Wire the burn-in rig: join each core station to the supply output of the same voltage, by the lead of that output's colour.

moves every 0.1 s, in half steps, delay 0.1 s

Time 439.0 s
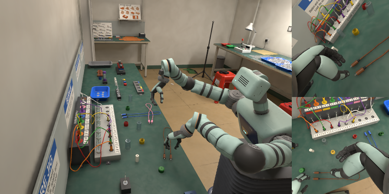C526 R519624483519572433429557541029t513518605i520561606m505560606e572620547 L538665442500600504600500495021t512477604i520444605m505444605e587610369

hold
hold
hold
L505506505
L507518511496502501500
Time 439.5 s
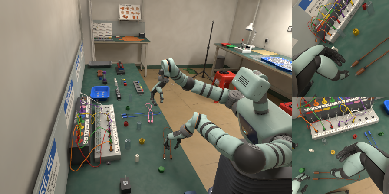C526 R519624483519572433429557541029t513518605i520561606m505560606e572620547 L538665442500600504600500495021t512477604i520444605m505444605e587610369

L508534515492504501500
L508548515492504501500
L507552511
L503548504
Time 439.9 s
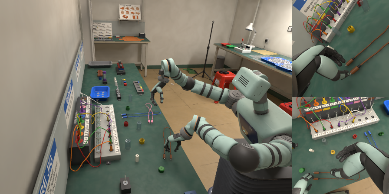C526 R519624483519572433429557541029t513518605i520561606m505560606e572620547 L539674445500600499600500493021t512477604i520444605m505444605e583615373

L504538501
L502526500
L502516500
L502510500
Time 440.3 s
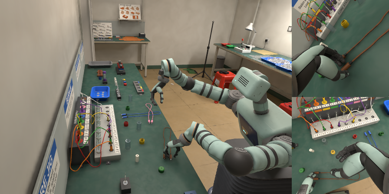C526 R519624483519572433429557541029t513518605i520561606m505560606e572620547 L539682446500600499600500493021t512477604i520444605m505444605e582619374

hold
hold
Lt501500500
hold
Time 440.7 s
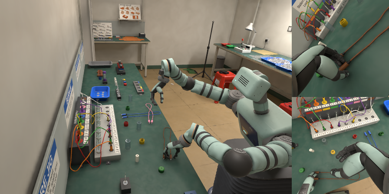C526 R519624483519572433429557541029t513518605i520561606m505560606e572620547 L539683446500600499600500493021t512477604i520444605m505444605e582620374

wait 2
Lt501498500i500502500m500503500
Lt501495500i500505500m500505500
Lm500505500
Li500505500m500505500
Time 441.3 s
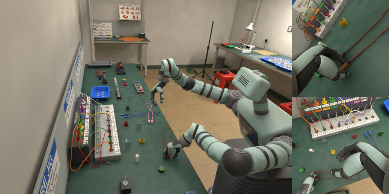C526 R519624483519572433429557541029t513518605i520561606m505560606e572620547 L539683446500600499600500493016t512476604i520447605m505447605e582620374

Lt500495500i500505500m500505500
Li500505500m500505500
Lt500497500i500505500m500506500
Lt500495498i499502499m500502498
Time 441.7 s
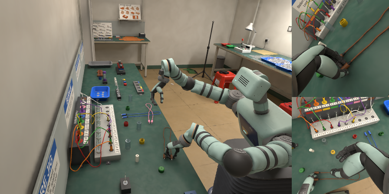C526 R519624483519572433429557541029t513518605i520561606m505560606e572620547 L539683446500600499600500493010t513474605i520452606m506452606e582620374

Lt501488496i499504498m499504497
Lt502482494i498506497m499506496
Lt502482494m499507497
Li499507497
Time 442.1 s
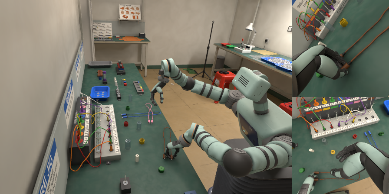C526 R519624483519572433429557541029t513518605i520561606m505560606e572620547 L539683446500600499600500493007t513472604i520452605m505453605e582620374

L502496500
R502500496 L502486500
R503504490 L502472500m500508496
R506510483 L502450500
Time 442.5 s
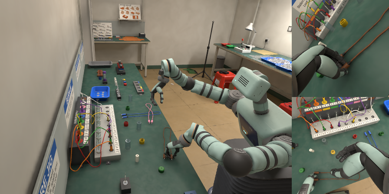C526 R519625482519572433429557541029t513518605i520561606m505560606e572621547 L539682446500600499600500493007t513472604i521452605m505452605e582618374

R505514476 L502432500500500502500
R505516474 L498428500503500506500
R506518472 L494432503510500515500
R504520470e489522476 L487444504519498527500
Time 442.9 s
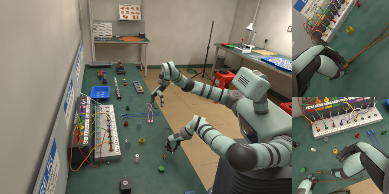C526 R520628477519572433429557541029t513518605i520561606m505560606e570623544 L538668446496600502600504493007t513472604i521452605m505453605e585611372

R504518470e491522477 L483456506526496536500e511508477
R504518470e493518479 L479462507527496542500
R506516472e493516479 L477462509529496544500
R506520472 L477466509531496544500
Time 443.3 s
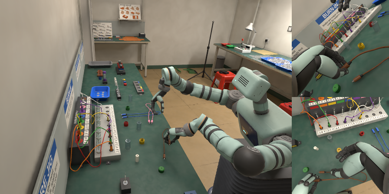C526 R520633470519572433429557541029t513518605i520561606m505560606e569626540 L533658448468593519595532499007t513472604i521452605m505453605e587614367

R504518472 L476468511531496544500
R505518474 L476468511531496542500
R505516476 L481470510527496540500
R504510482 L485478508520498531500
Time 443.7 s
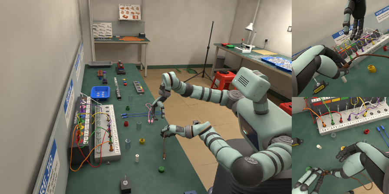C526 R521638464519572433429557541029t513518605i520561606m505560606e568629537 L526651451441572537580559512007t513472604i521452605m505453605e586624365

R504504488 L489486505513498522500
R503500494
hold
hold
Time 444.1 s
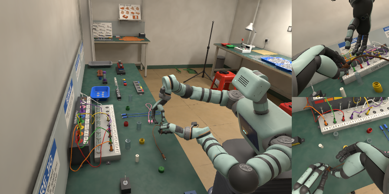C526 R521640462519572433429557541029t513518605i520561606m505560606e568629536 L524648452432560541571568518007t513472604i521452605m505453605e585628365

hold
L502498500502500500500
hold
R502496502
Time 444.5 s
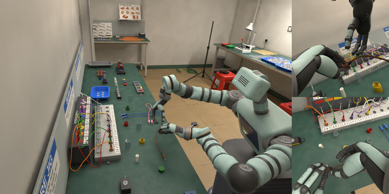C526 R521640462519572433429557541029t513518605i520561606m505560606e568630536 L524648452432560542571568518007t513472604i521452605m505453605e585629365

hold
hold
hold
hold
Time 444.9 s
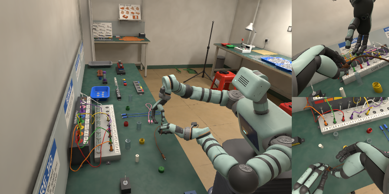C526 R521639462519572433429557541029t513518605i520561606m505560606e568629536 L524648452432560542571568519007t513472604i521452605m505453605e585629365

hold
R504498501
R504502497
R507508491
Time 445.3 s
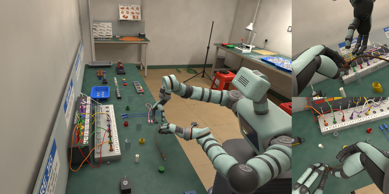C526 R521640462519572433429557541029t513518605i520561606m505560606e568630536 L524648452432560542571568518007t513472604i521452605m505453605e585629365

R510518481
R511526475500502500500
R509524477
R508520481
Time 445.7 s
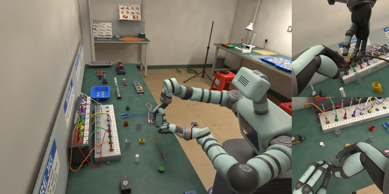C526 R522645458519572433429557541029t513518605i520561606m505560606e567633534 L524648452432560542571568519007t513472604i521452605m505453605e585629365

R508512487
R505506493
hold
hold
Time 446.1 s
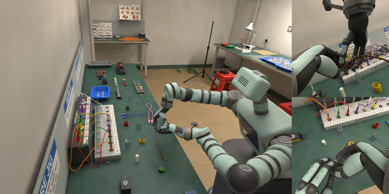C526 R523648455519572433429557541029t513518605i520561606m505560606e567634533 L524648452432560542571568519007t513472604i521452605m505453605e585629365

Rt500505500i500495500m500497500
Rt500507500i500493500m500494500
Ri500493500
Rt500506500i500493500m500494500
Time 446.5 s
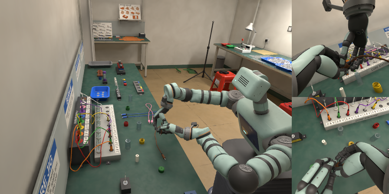C526 R523648455519572433429557541018t513524605i520554606m505556606e567634533 L524648452432560542571568519007t513472604i521452605m505453605e585629365

Rt500505500i500493500m500494500
Rt500505500i500493500m500494500
Rt500506499i500493499m500494499
Rt500500499i499497499m500494499
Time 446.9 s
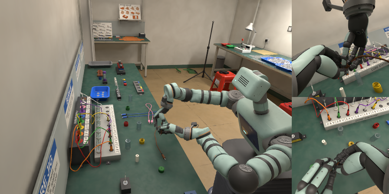C526 R523648455519572433429557541007t513528605i521548606m505549606e567634533 L524648452432560542571568519007t513472604i521452605m505453605e585629365

Rm500496500
Rt501507498i499495498m500499499
Rt501513497i499493498m500498498
Rt501516495i498492497m500496497
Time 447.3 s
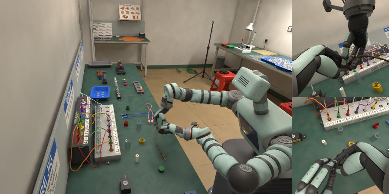C526 R523648455519572433429557541006t513529604i521547606m506547605e567634533 L524648452432560542571568519007t513472604i521452605m505453605e585629365

Ri498491497
R502496500502500500500t501513496m499495497
hold
hold
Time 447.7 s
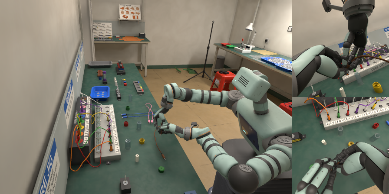C526 R523648455519572434429557542005t512529604i521547606m505547605e567634533 L524648452432560542571568519007t513472604i521452605m505453605e585629365

hold
hold
hold
hold
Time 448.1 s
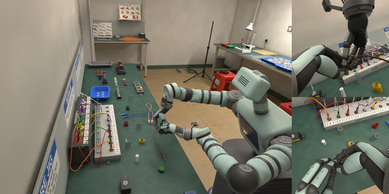C526 R523648455519572434429557542005t512530604i522547606m505547605e567634533 L524648452432560542571568519007t513472604i521452605m505453605e585629365

hold
Lt501489496i498505498m500505498
Lt500497500i500501500m500501500
Lt500501500i500499500m500499500
Rt502510497i497492497m500497499 Lt500501500i500499500m500498500
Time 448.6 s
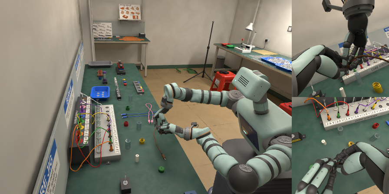C526 R523648455519572434429557542004t512530604i522547606m505547605e567634533 L524648452432560542571568519009t513473605i520451605m506452605e585629365

Rt502509497 Lt500502500i500498500m500498500
Lt500502500i500497500m500497500
Lt500505500i500493500m500494500
Lt500503500m500494500
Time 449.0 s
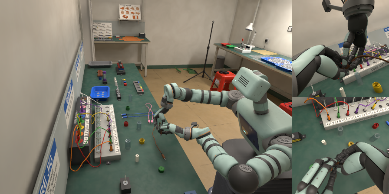C526 R523648455519572434429557542005t512530604i521547606m505548605e567634533 L524648452432560542571568519014t513476605i520449605m506449605e585629365

Li500496500
hold
Rt502510497m500496498 L504494501
L511488495e505490495
